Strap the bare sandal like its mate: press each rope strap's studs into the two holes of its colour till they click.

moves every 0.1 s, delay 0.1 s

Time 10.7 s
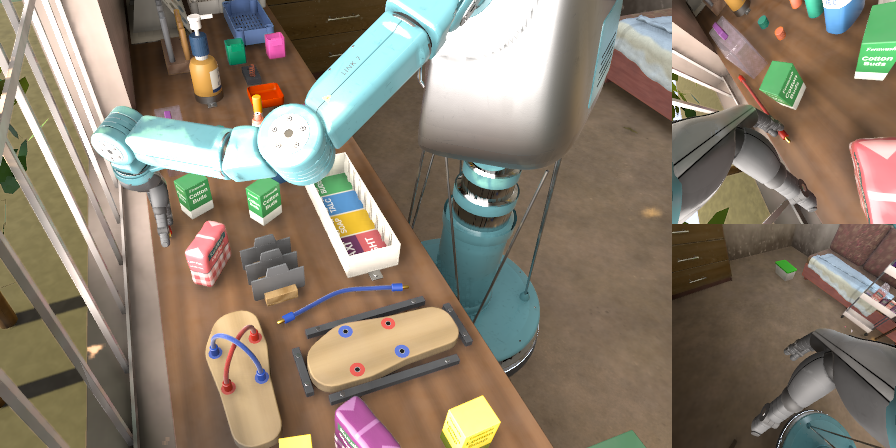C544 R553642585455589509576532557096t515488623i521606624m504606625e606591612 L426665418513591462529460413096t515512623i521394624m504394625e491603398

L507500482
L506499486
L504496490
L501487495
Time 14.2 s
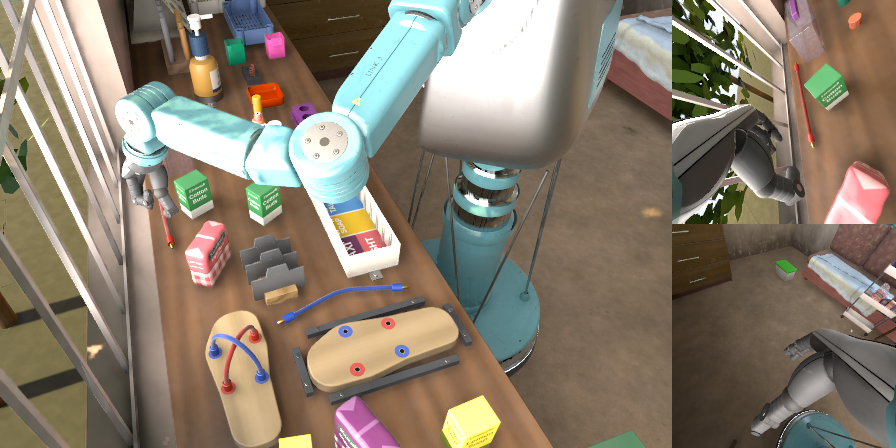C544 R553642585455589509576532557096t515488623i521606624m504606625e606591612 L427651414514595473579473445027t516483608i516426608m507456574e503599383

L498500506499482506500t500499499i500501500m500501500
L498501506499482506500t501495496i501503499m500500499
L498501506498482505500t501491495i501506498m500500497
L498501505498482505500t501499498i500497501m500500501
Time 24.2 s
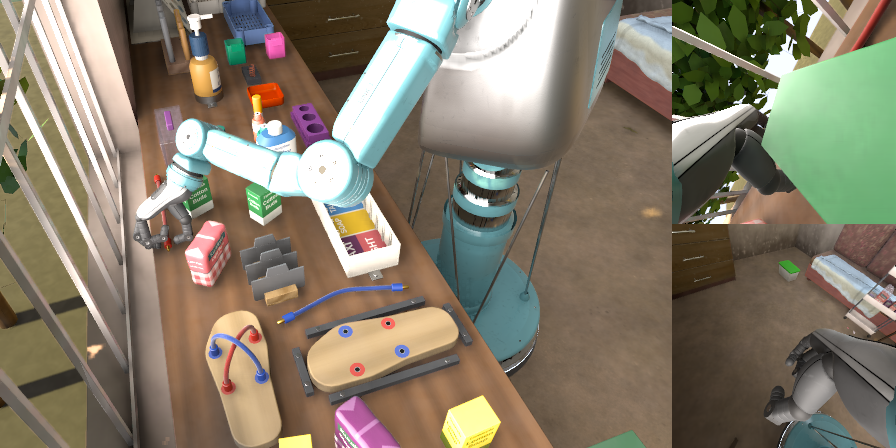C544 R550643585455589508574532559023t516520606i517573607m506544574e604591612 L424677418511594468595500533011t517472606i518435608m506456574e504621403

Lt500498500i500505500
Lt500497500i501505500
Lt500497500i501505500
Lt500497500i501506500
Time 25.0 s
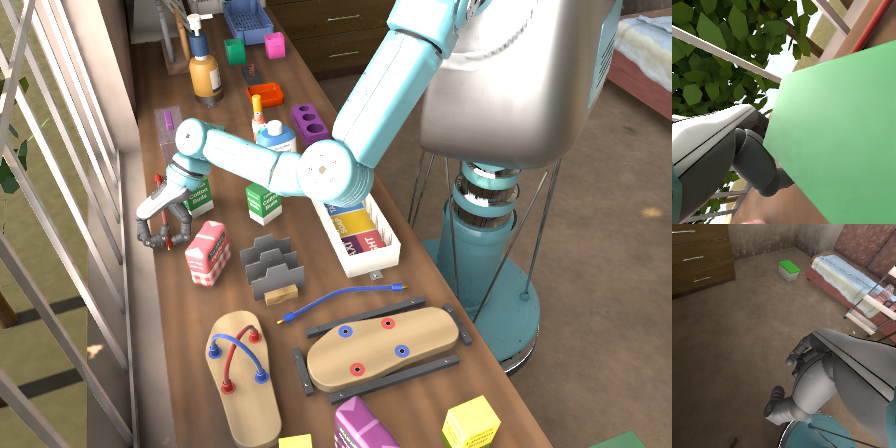C544 R550643585455589508574532559023t516520606i517573607m506544574e604591612 L424676418511594468595500533002t518467606i519443608m506457573e504621403

L500482501t502482490i503518488m500500497
L500480501m500500497
L500482501m500500497
L499489500m500500497
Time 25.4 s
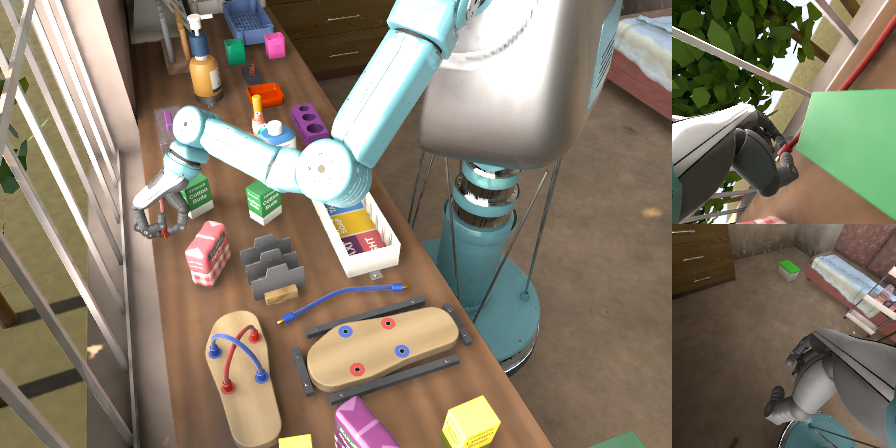C544 R550643585455589508574532559023t516520606i517573607m506544574e604591612 L424670418511594468595500533001t518466606i519443608m506456569e503619402

L499496500
Lm500500497
hold
Lm500500497
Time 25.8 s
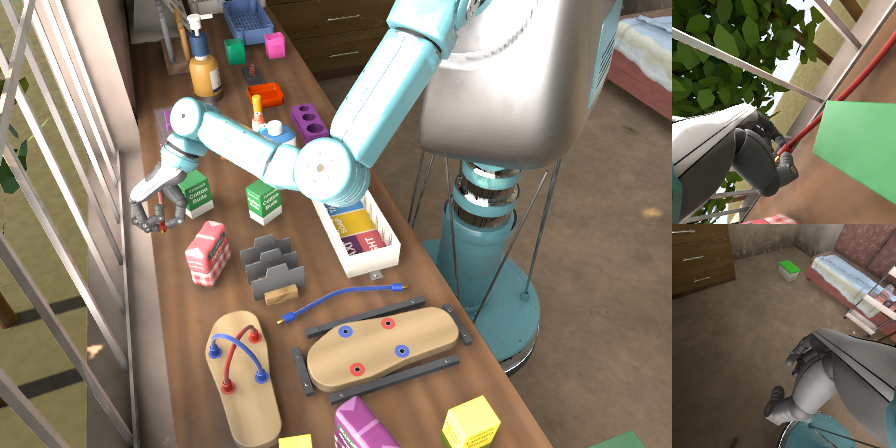C544 R550643585455589508574532559023t516520606i517573607m506544574e604591612 L424667419511594468595500533001t518466606i519443608m506456566e503618401

hold
hold
R495501501500499500500 L500498501m500499499
R489502502500497500500e491497500 L499496503501501500500
R483501502501495500500e485493502 L497493506502501501500
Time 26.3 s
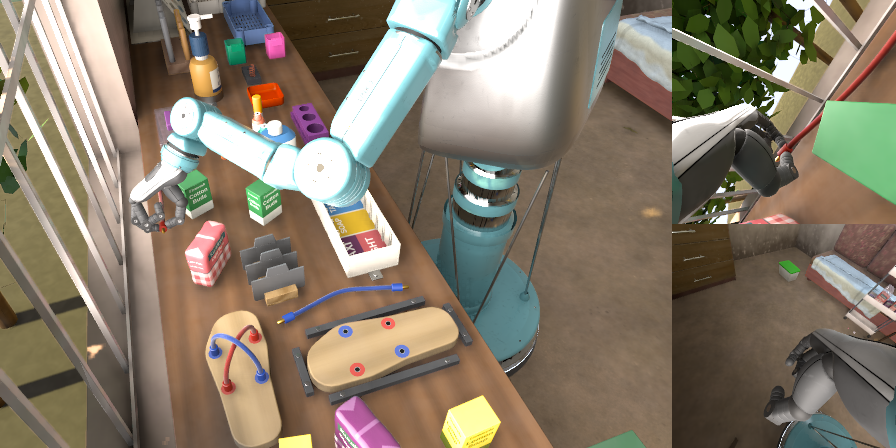C544 R549643585455589508574532559023t516520606i517573607m506544574e604591612 L424667419511594468595500533001t518466606i519443608m506456563e503618401

R480499500502493500500e481491502 L496490508502501501500
R478497498502490500500e479490501 L495485511503502501500
R477495495502488500500e478488501 L494481514504503501500
R478493491502486500500e477487500 L493478517505503501500
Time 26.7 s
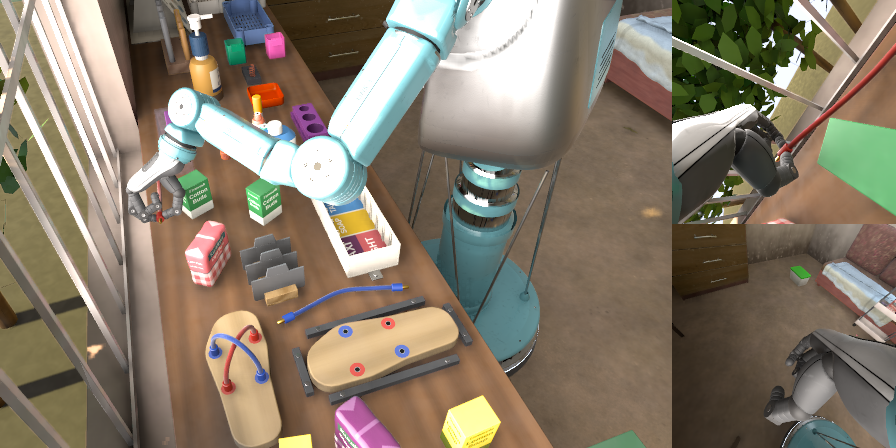C544 R541643585455589505567530567023t516520606i517573607m506544574e596587613 L422662422509595471595500531001t518466606i519443608m506455563e502618402

R478492489503484500500e478487499 L491475520505503501500
R479493487503482500500e480490498 L491473521505503501500
R480494486503482500500 L490472522506504501500
R481495485503482500500 L490471523506504501500
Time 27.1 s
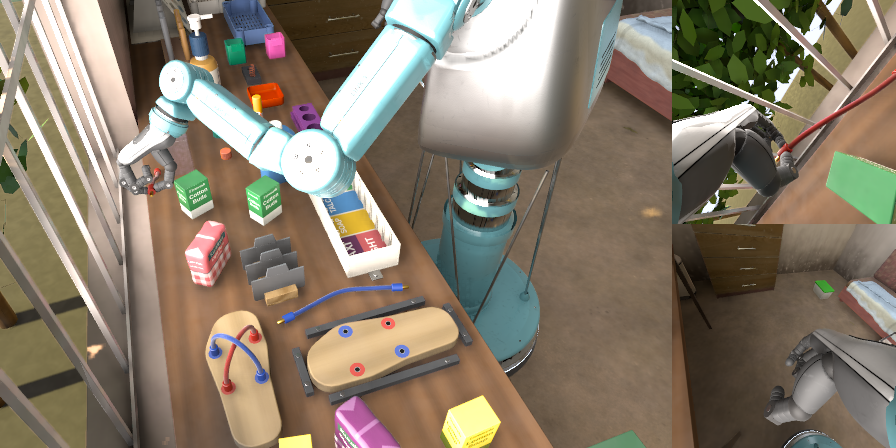C544 R532640581454589498550527582023t516520606i517573607m506544574e587582612 L419652431506597477596500526001t518466606i519443608m506455563e497616404

R481495485503482501500 L490470522506504502500
R482496485503482501500 L492469520506504502500
R483497485503482501500 L493467518506503501500
R482497486503481502500 L493465515506503501500e486487507
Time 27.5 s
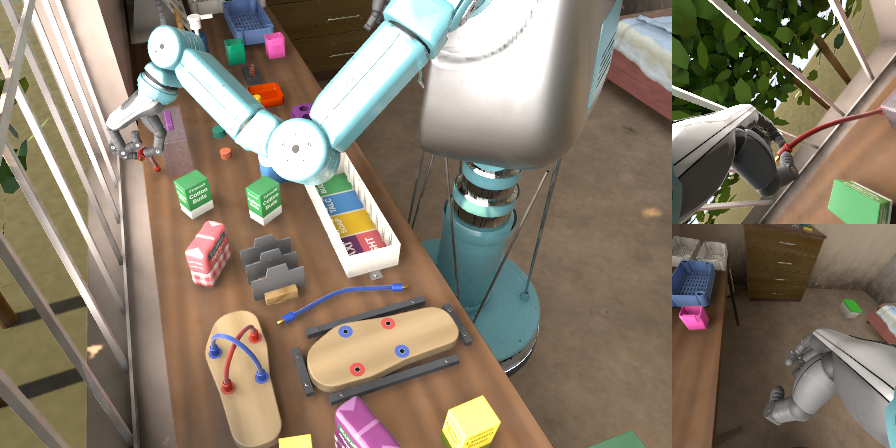C544 R524638574456589490526523594023t516520606i517573607m506544574e580581611 L415639440503599485598500520001t518465606i519443608m506455563e492614409

R481497487503481502500 L494463513505503501500e486486505
R480498486502482502500 L496460509504503501500
R477499487502482502500 L498459507505503501500
R475499488502482502500 L501460507505503500500
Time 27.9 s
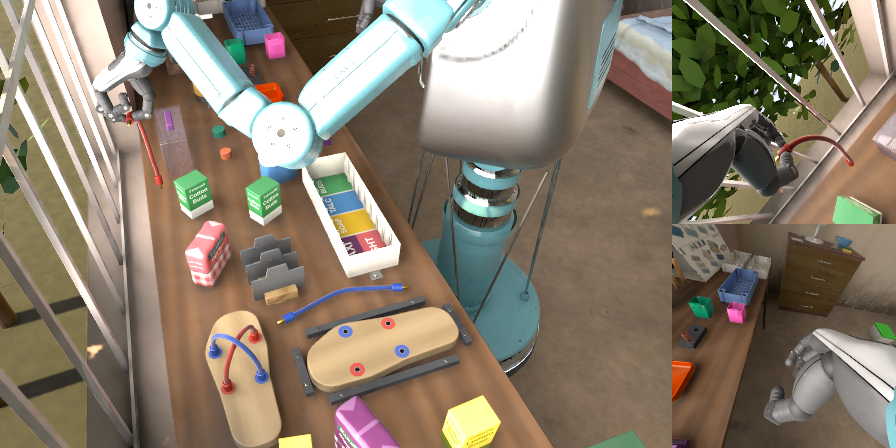C544 R515637567457589482499519598023t516520606i517573607m506544574e576579609 L412623446501600493599500516001t518465606i519443608m506455563e486608412

R475499487502482502500 L504463508506504500500
R474500487502482503500 L507468510507504500500
R473500488502482503500 L510474513509505499500
R474500488502482503500 L514480518510506499500
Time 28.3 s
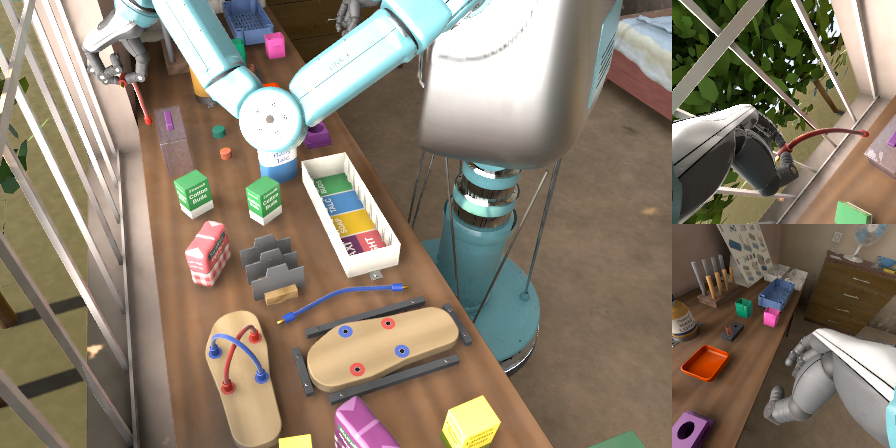C544 R505636561461588474472516595023t516520606i517573607m506544574e572578608 L414608450500600501599499511001t518465606i519443608m506455563e481603414

R474500487501482503500 L516485522511506499500e499500502
R474500487501482503500 L519492526512507498500e502500495
R474499488501482503500 L522497529513508498500e504500490
R474499488501482504500 L523499532515509498500e506502488
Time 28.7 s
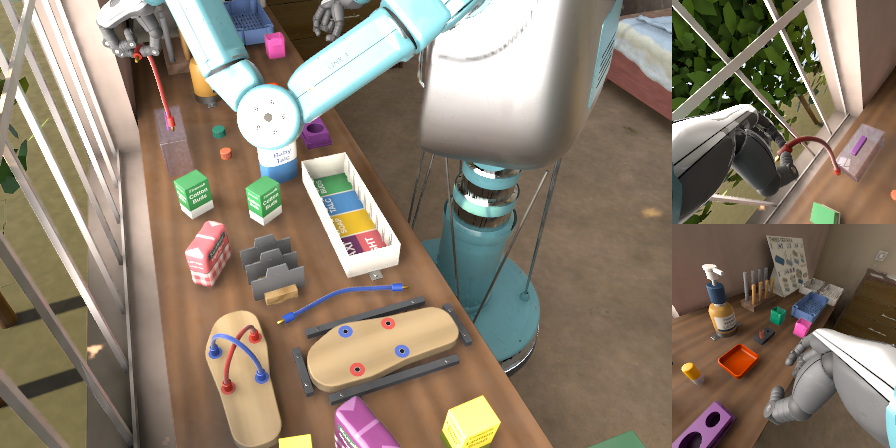C544 R493637556466588466447512584023t516520606i517573607m506544574e568577606 L420601460503598517600497501001t518465606i519443608m506455563e481603415

R474500488500482504500 L524500532515509498500e507507494
R474500487500482503500 L524501532515509498500e508514504
R474500487500482503500 L524501533515509498500e509518510
R474500487500482504500 L523501533515508497500
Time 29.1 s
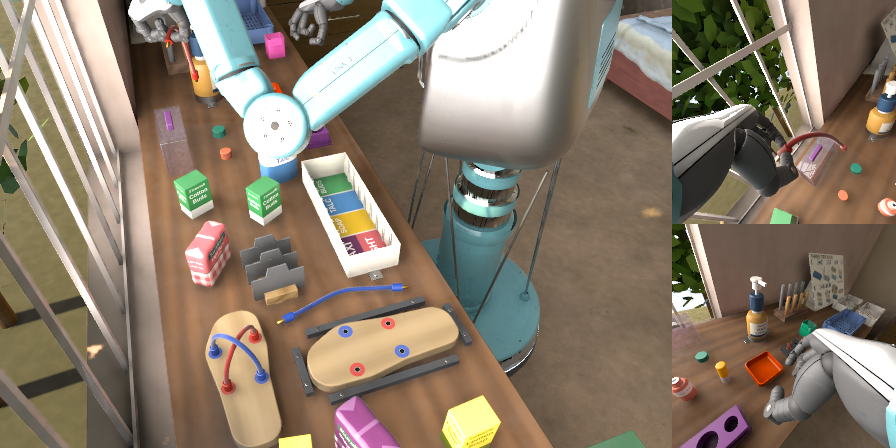C544 R482636550472586458426508567023t516520606i517573607m506544574e564575604 L431601474509593537599496487001t518465606i519443608m506455563e484606413

R474499488500482504500 L523501532515508497500
R474498488500483503500 L523501531514508498500
R475498488499483503500 L521501529513508499500
R478498489499485503500 L518501525512507499500
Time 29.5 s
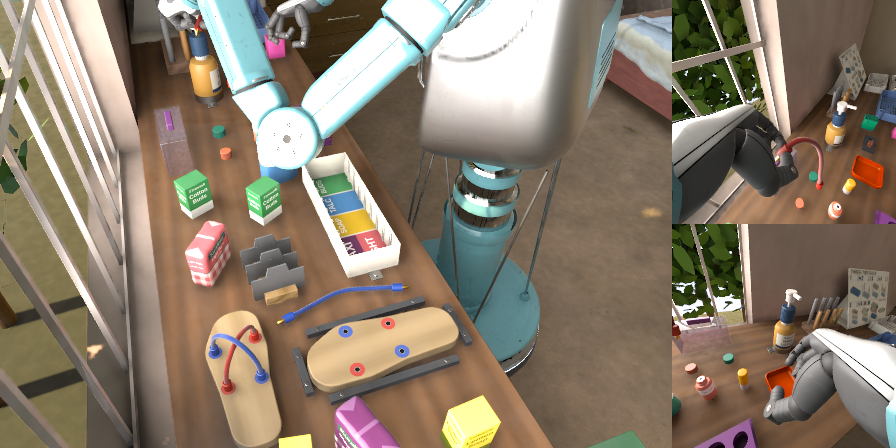C544 R472636544480585452411504545023t516520606i517573607m506544574e558573600 L441601489517582554597497474001t518465606i519443608m506455563e488614418

R481498490499487503500e483486486 L515501521510506498500
R485498492500489502500e484485486 L512501517508505498500
R488497495500492502500 L510502513506504499500
R492498497500495501500 L507501508504502500500
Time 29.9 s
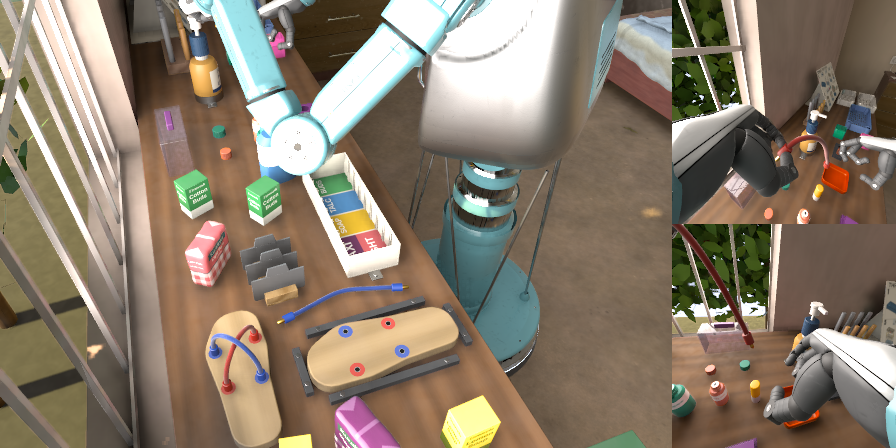C544 R464635539487584448403501526023t516520606i517573607m506544574e551568594 L448601499524573564594499465001t518465606i519443608m506455563e492620423

R495499498500497501500 L504501505502501500500
R497499499
hold
R500500500
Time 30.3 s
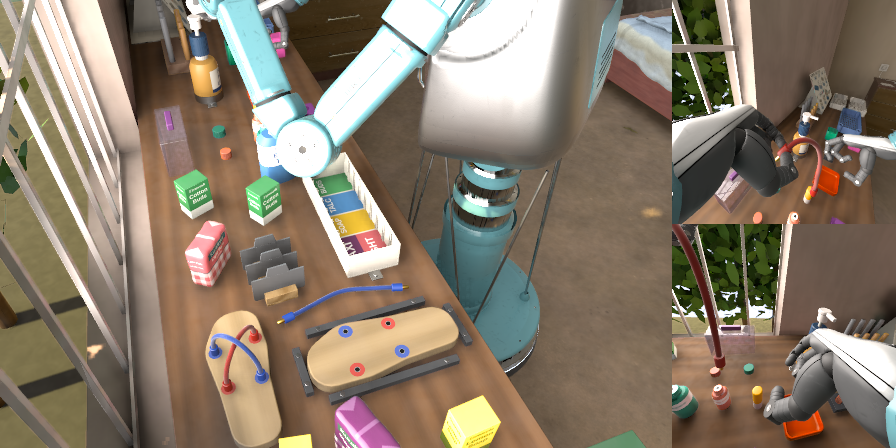C544 R461635538489584447402500520023t516520606i517573607m506544574e549566591 L450601501526571566593500463001t518465606i519443608m506455563e493622424

hold
hold
Lt503483491i504519486 B497502504
B488507516
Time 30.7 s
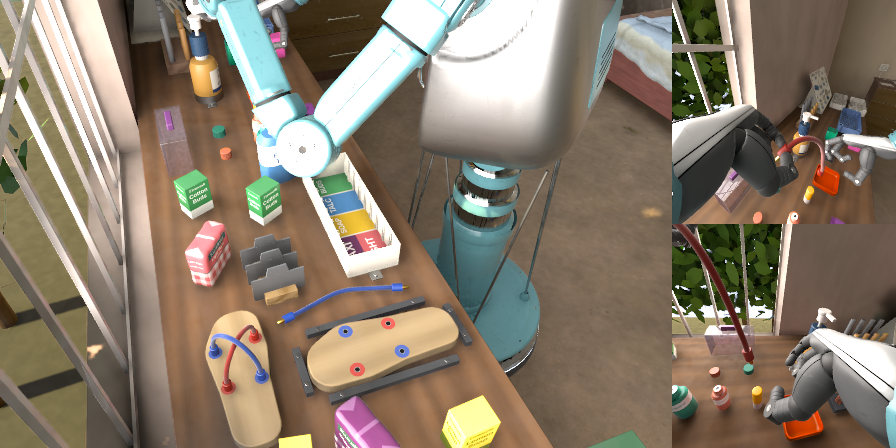C544 R461635538489584447402500520023t516520606i517573607m506544574e549566591 L450601501526571566593500463001t518465606i519443608m506455563e493621424

B475513533
L501499497501500500500 B463519549
B454523559
B450524564
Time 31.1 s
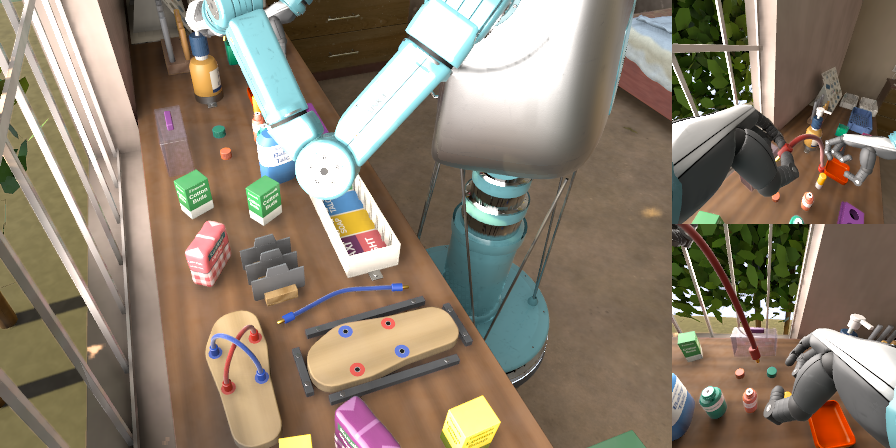C544 R462635517494584446401500511023t516520606i517573607m506544574e544566578 L454601479520571568596500472001t518466606i519443608m506455563e505621406

R500500500500500500500 B451524564
R500500501 B456522558
B464518548
B475512533
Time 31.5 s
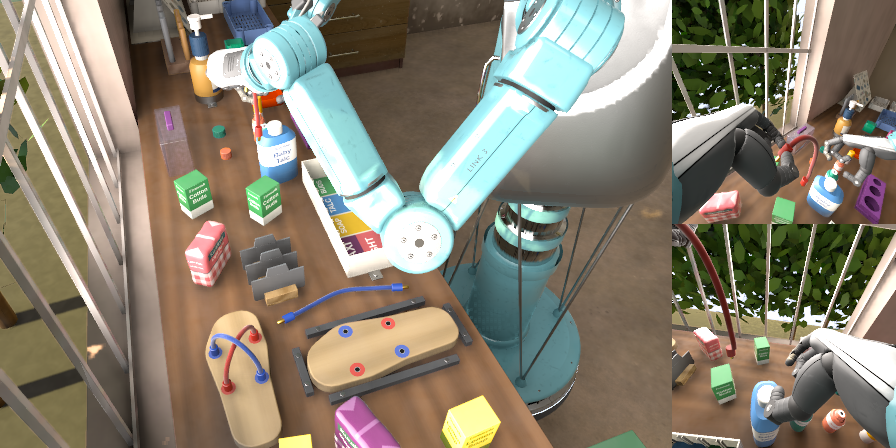C544 R470635471504584446400500492023t516520606i517573607m506544574e539566547 L471601433506570571600500491001t519466606i519443608m506455563e534622371

B488506516
B497502505
B500502503
R500500500 B498504506
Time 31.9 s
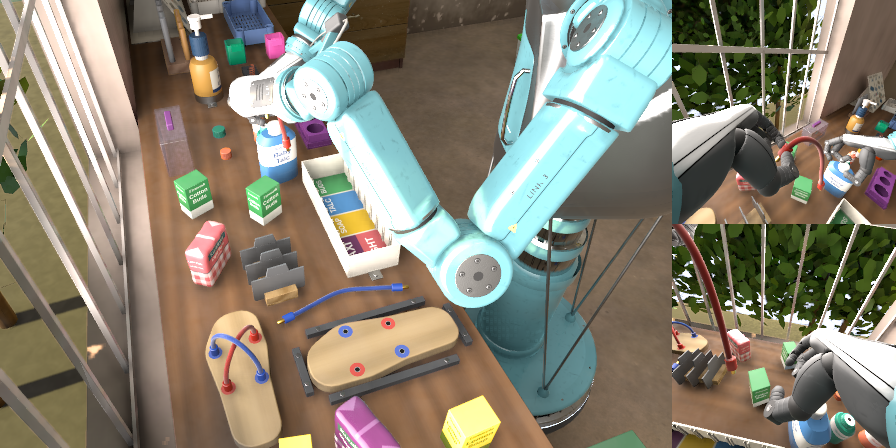C544 R475635457508584446401500486023t516520606i517573607m506544574e539566537 L478601418501570571600501497001t519466606i519443608m506455563e545622360

L501499498 B495506509
B494507510
B494506509
B496504506
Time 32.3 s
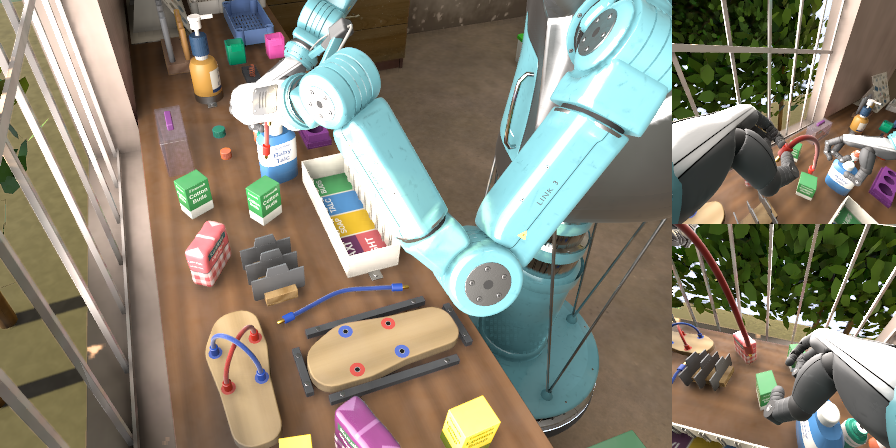C544 R476635451509584446401500483023t516520606i517573607m506544574e538566532 L480601413500570571600500500001t519466606i519443608m506455563e548622356

hold
B500500501
hold
B499501501
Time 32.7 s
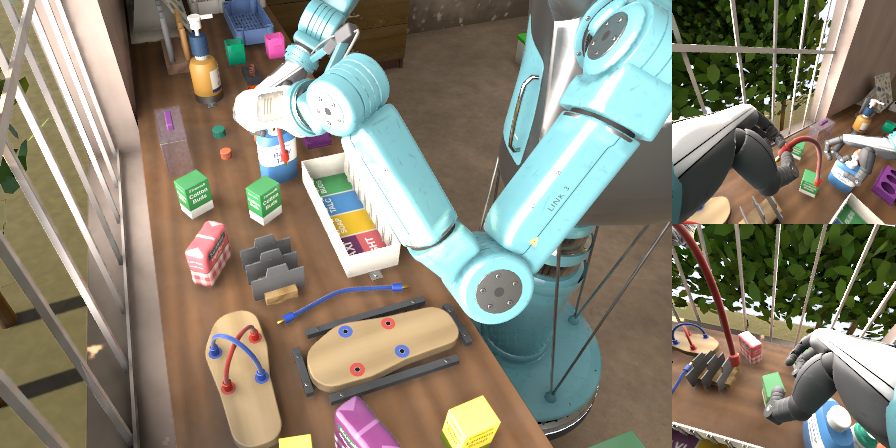C544 R477635448510584447402500482023t516520606i517573607m506544574e538566530 L481601410499570571600500501001t519466606i519443608m506455563e550622354

B499501501
B499501502
B499502503
B498502503
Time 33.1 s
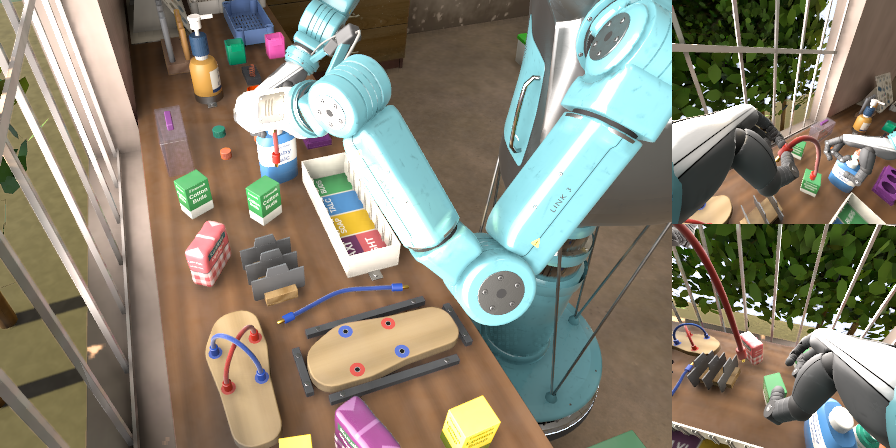C544 R477635447510584447402500482023t516520606i517573607m506544574e538566530 L481601409499570571600500501001t519466606i519443608m506455563e551622354

B498502503
B498502503
B498502504
B498503504
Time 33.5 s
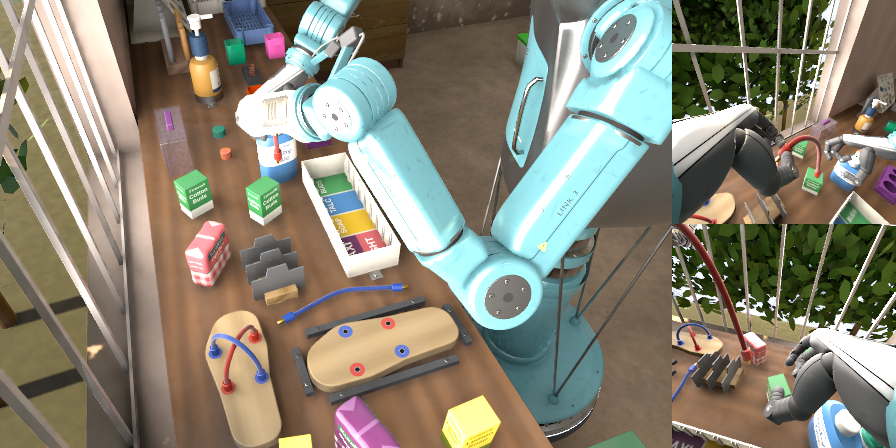C544 R478635445511584447402500481023t516520606i517573607m506544574e538566528 L482601407498570571600500502001t519466606i519443608m506455563e552622352

B498503504
B497503505
Lt501483491 B497503505
B497503505
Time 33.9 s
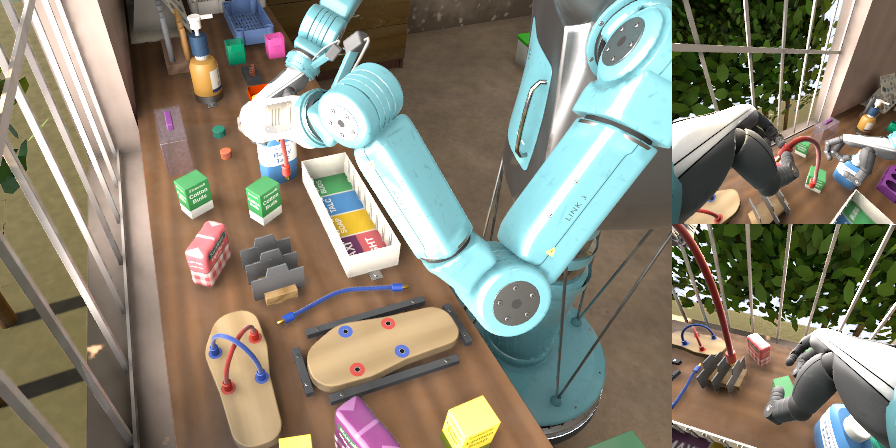C544 R478635442511584447402500479023t516520606i517573607m506544574e537566525 L483601403497570571600500504001t519466606i519443608m506455563e554622350

B497504506
B497504506
B497504506
B497504506
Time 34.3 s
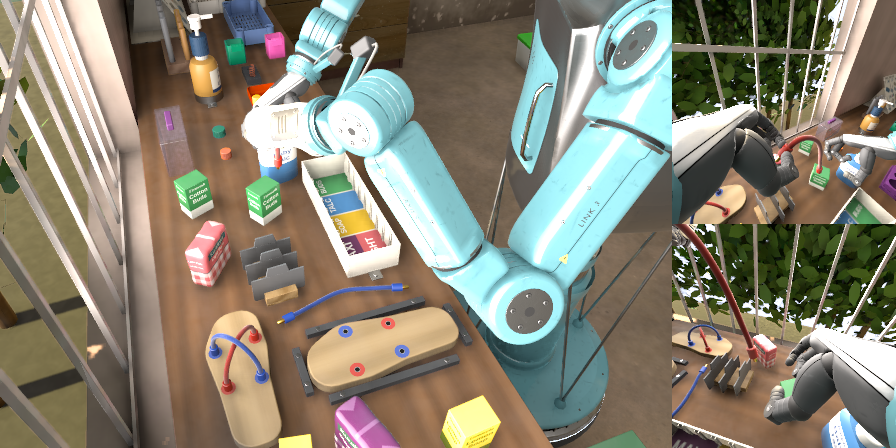C544 R480635437512584447403500478023t516520606i517573607m506544574e537566522 L485601399496570571600500505001t518466606i519443608m506455563e557622347

B497504506
B496504506
B496504506
B496504506
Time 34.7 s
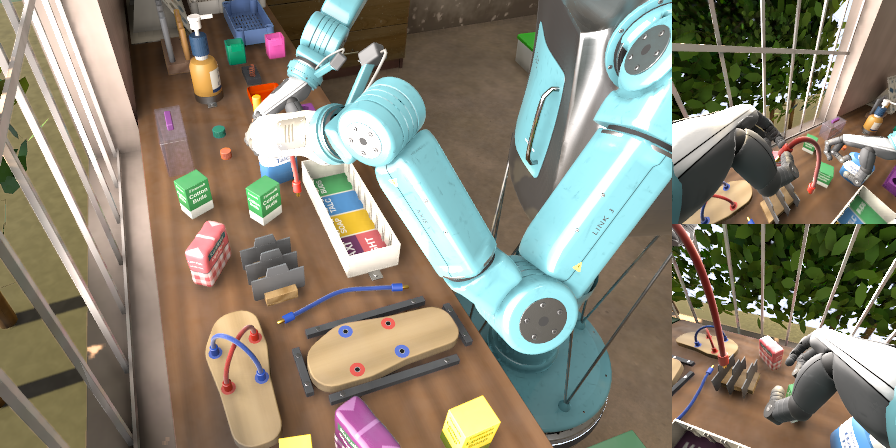C544 R481635433513584447403500476023t516520606i517573607m506544574e537566518 L487601394495570571600500507001t518466606i519443608m506455563e560622344

B497504507
B497504507
B497504506
B496504506
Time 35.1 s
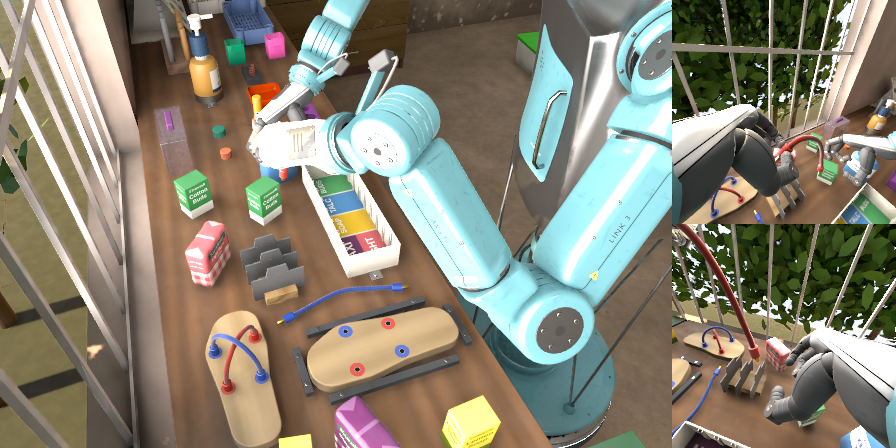C544 R482635428514584448403500474023t516520606i517573607m506544574e536566515 L489601390493570571600500509001t518466606i519443608m506455563e563622340

B496504506
B497503506
B497503506
B497504506
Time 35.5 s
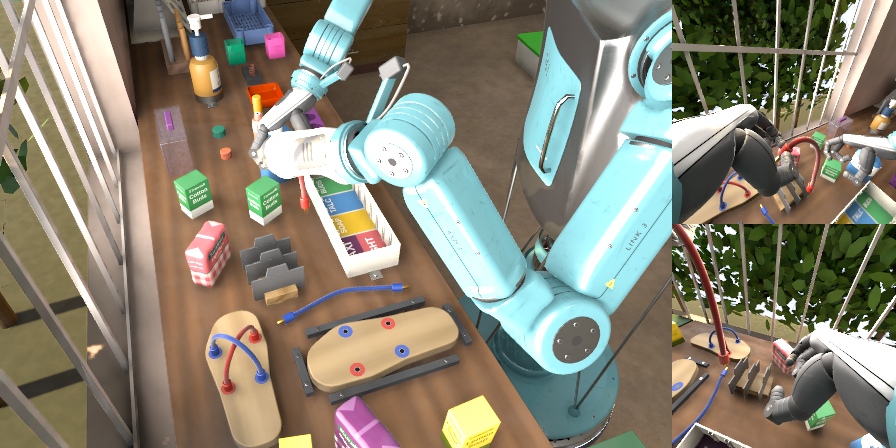C544 R484635423515584448404500472023t516520606i517573607m506544574e536566511 L492601385492570571599500511001t518466606i519443608m506455563e566622337

B497504505
B497503505
B497503505
B498503505
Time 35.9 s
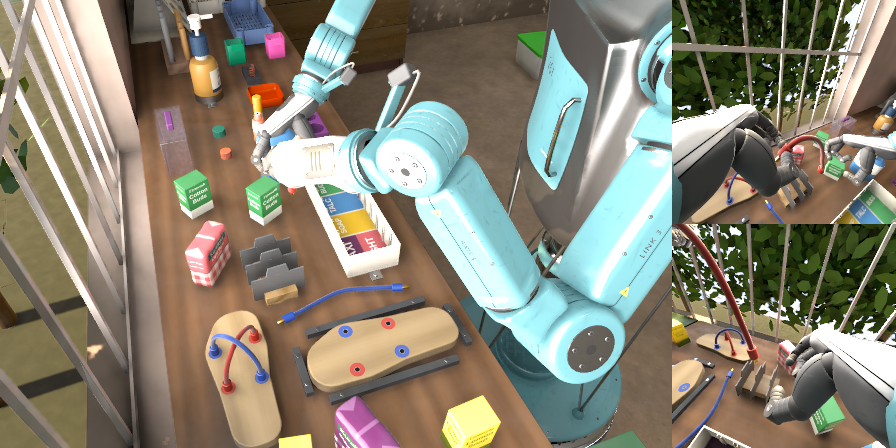C544 R485635419516584448404500470023t516520606i517573607m506544574e536566508 L494601381491570570599500513001t518466606i519443608m506455563e569622335

B498503504
R500500500 B498502504
B498502503
B498502503
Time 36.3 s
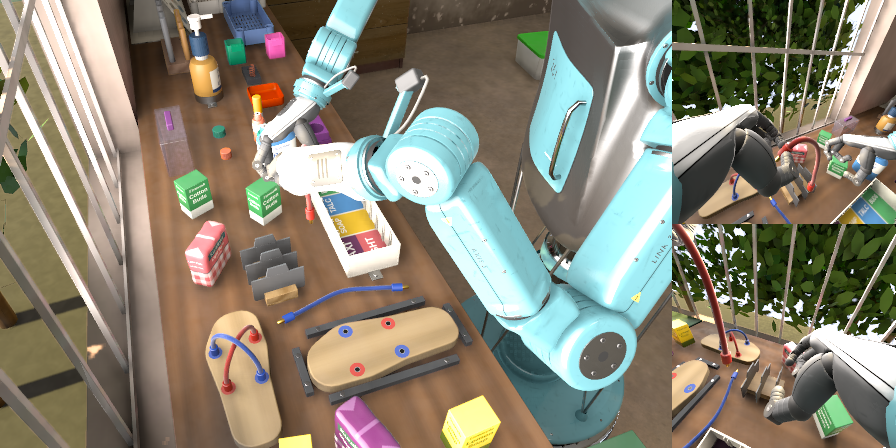C544 R486635416517584448405500469023t516520606i517573607m506544574e536566506 L495601378490570570599500514001t518466606i519443608m506455563e572622333

B498502503
B499502503
hold
B499501501
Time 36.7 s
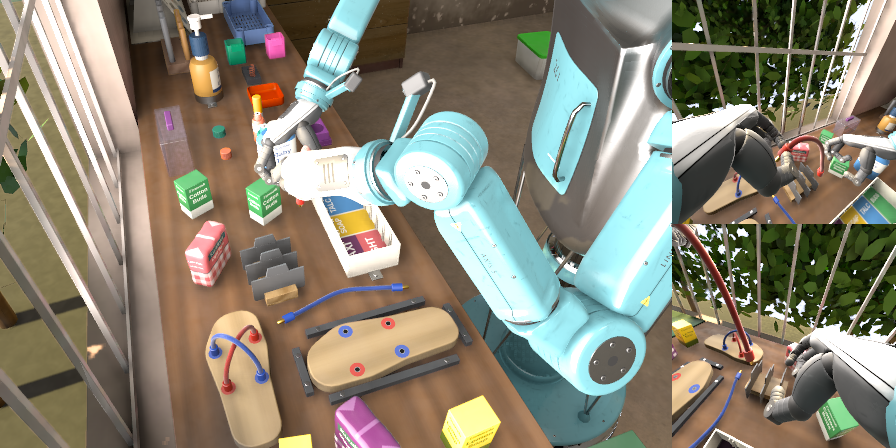C544 R487635414517584448405500468023t516520606i517573607m506544574e536566504 L497601376489570570599500515001t518466606i519443608m506455563e573622331

hold
B499500501
B499501502
B495506510
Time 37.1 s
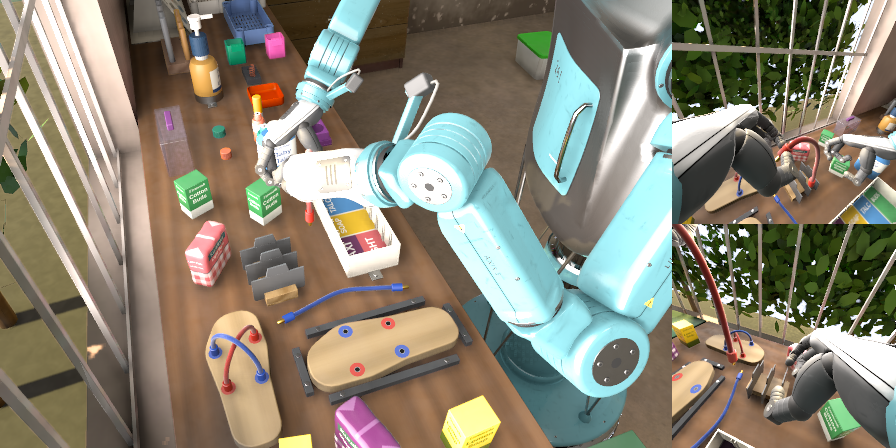C544 R488635413517584448405500468023t516520606i517573607m506544574e536566503 L497601376489570570599500515001t518466606i519443608m506455563e574622331

B486517526
B476527542
B471531549
B474528545
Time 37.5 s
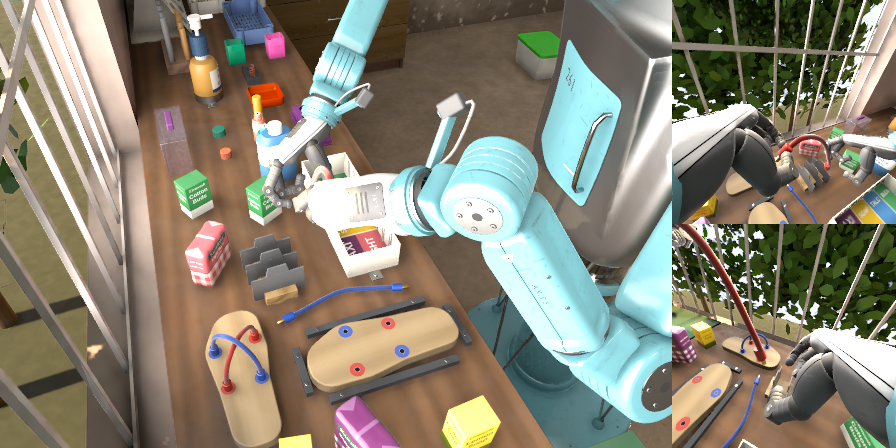C544 R494635397521584450408500461023t516520606i517573607m506544574e537566490 L506601360484571569597500523001t518466606i519443608m506455563e586622320

B483518530
B494506512
hold
hold
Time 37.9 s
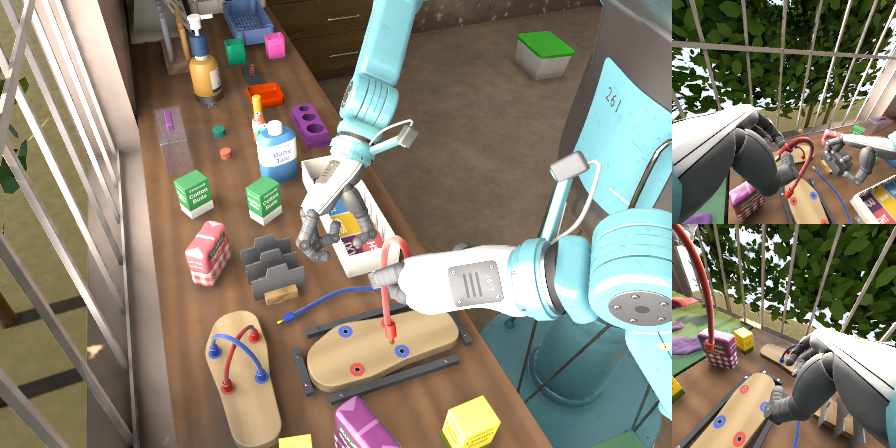C544 R507634374526584453412500452023t516520606i517573607m506544574e539566472 L523601339477570567595501532001t518466606i519443608m506455563e605622308

hold
hold
hold
hold
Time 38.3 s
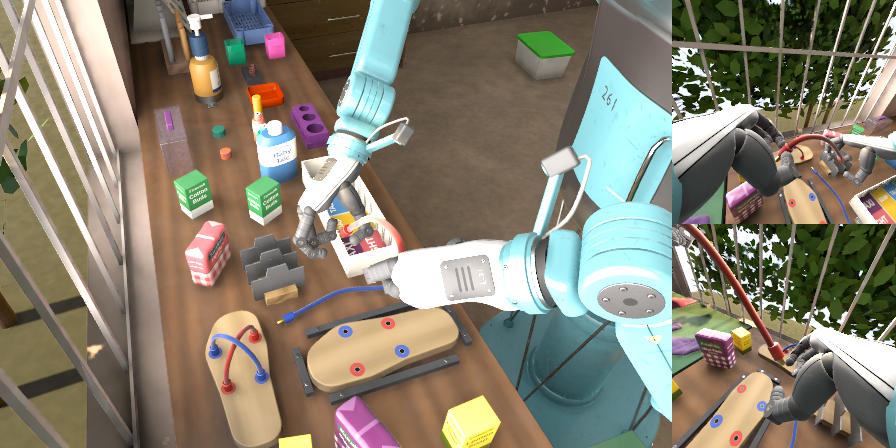C544 R506635376526584452412500453023t516520606i517573607m506544574e539566473 L521601340477570567595500532001t518466606i519443608m506455563e604622309

hold
hold
R500501500 L500507500
R500503499 L499515500
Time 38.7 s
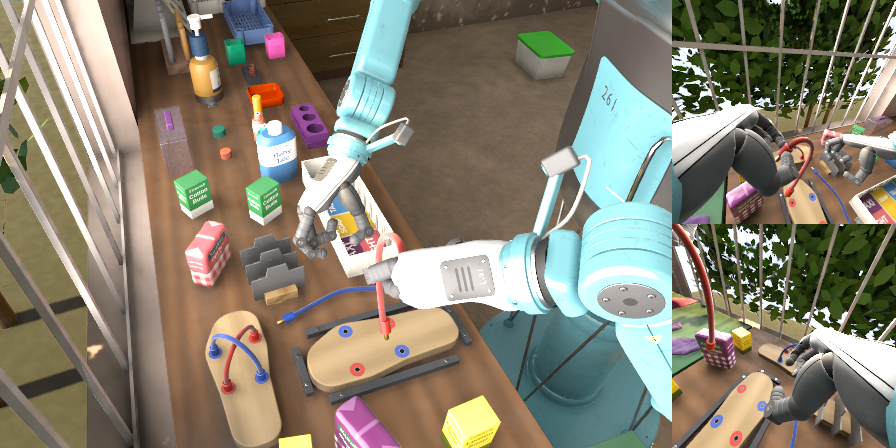C544 R506635376526584452412500453023t516520606i517573607m506544574e539566472 L521601340477570567595500532001t518466606i519443608m506455563e604622309

R501506498 L499528500
R501508498 L499539500
R501511497 L499547500t500484492
R502513496 L498550500
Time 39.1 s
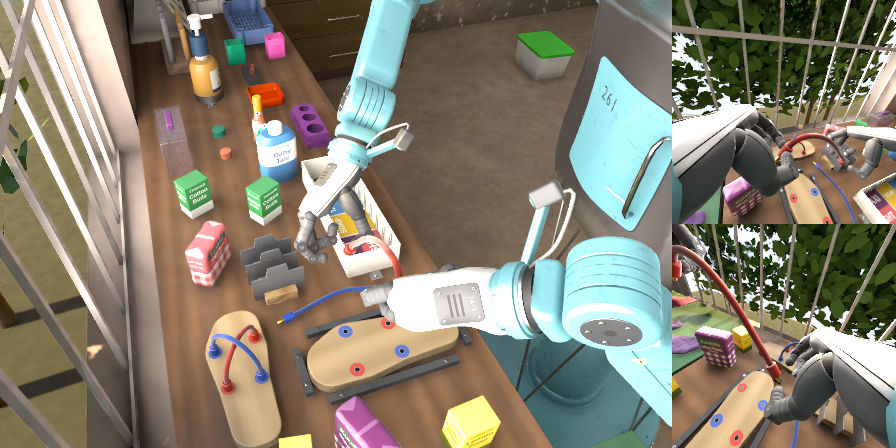C544 R506637375526584452412500453023t516520606i517573607m506544574e539567472 L521612340477570567595500531001t518466606i519443608m506455563e611626311

R502515495 L499544500
R502518495 L499534500
R502520495 L500522500
R503521494 L500513500
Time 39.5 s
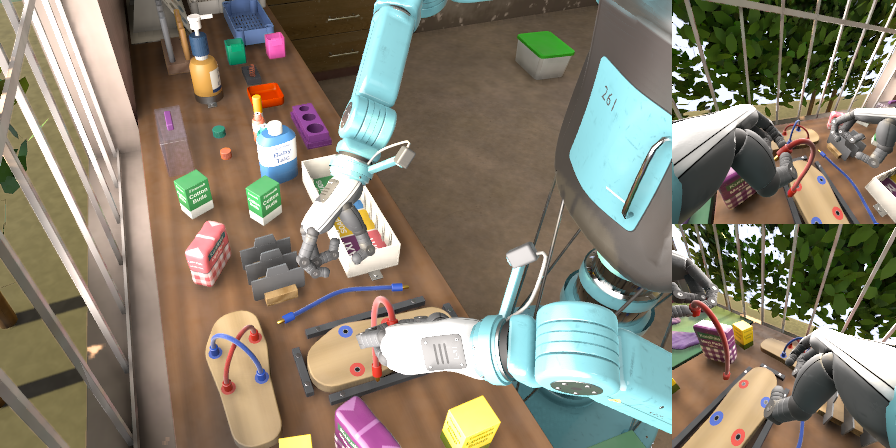C544 R507643373526584452412500453023t516520606i517573607m506544574e539573469 L520630340477570567595500531001t516465606i519443608m506455563e619631316

R503520494 L500508500
R502519495 L500506500
R501517495 L500505501
R501514496 L500505501
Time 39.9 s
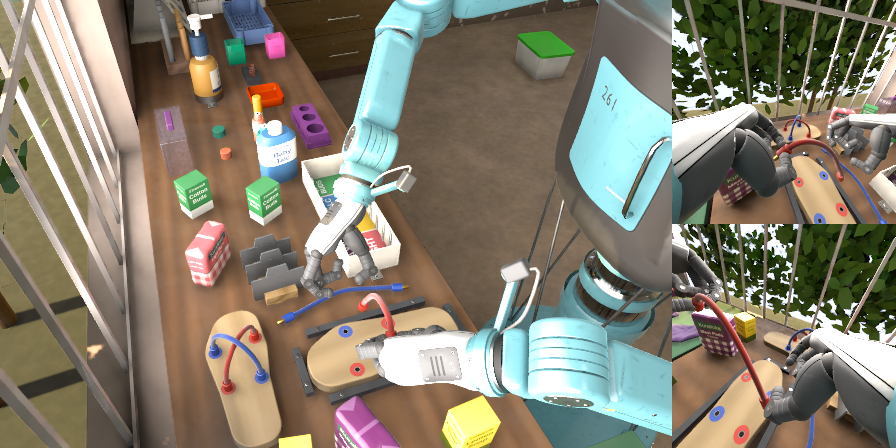C544 R508652371526584452412500453023t516520606i517573607m506544574e540580466 L520635340477570567595500532001t516465605i519443608m506455563e621632317

R501512497 L499505501
R501509497 L499504502t504484492i504519485
R501506498500499500500 L499503502
R500504499
